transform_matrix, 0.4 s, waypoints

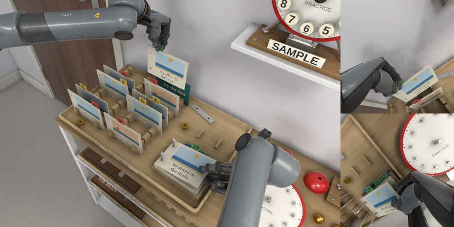R 591 -185 77, -29 88 -37, 14 -34 -93, 12, tips 16 32 123, 25 62 124, 6 61 124, -13 41 61. L 745 138 258, 4 1 -100, -99 -12 -5, 0, tips 17 -40 123, 24 -53 125, 6 -53 124, -13 -41 58. Base. Camera 252 -340 727, 50 43 -75, 67 -74 2
right matrix: 0.947 0.141 -0.289 0.591 0.320 -0.342 0.883 -0.185 0.026 -0.929 -0.369 0.077; gripper: 0.012; thumb: 0.016 0.032 0.123; index: 0.025 0.062 0.124; middle: 0.006 0.061 0.124; ring: -0.013 0.041 0.061
left matrix: 0.120 -0.992 0.045 0.745 -0.993 -0.120 0.008 0.138 -0.002 -0.046 -0.999 0.258; gripper: 0.000; thumb: 0.017 -0.040 0.123; index: 0.024 -0.053 0.125; middle: 0.006 -0.053 0.124; ring: -0.013 -0.041 0.058
base: 0.000 0.000 0.000

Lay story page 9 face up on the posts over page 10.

right matrix: 0.947 0.164 -0.277 0.593 0.322 -0.497 0.806 -0.205 -0.005 -0.852 -0.523 0.071; gripper: 0.016; thumb: 0.016 0.030 0.124; index: 0.025 0.064 0.125; middle: 0.006 0.064 0.125; ring: -0.013 0.040 0.067
left matrix: 0.118 -0.965 -0.233 0.692 -0.993 -0.116 -0.022 0.080 -0.006 0.234 -0.972 0.257; thumb: 0.022 -0.071 0.107; index: 0.022 -0.035 0.116; middle: 0.006 -0.038 0.115
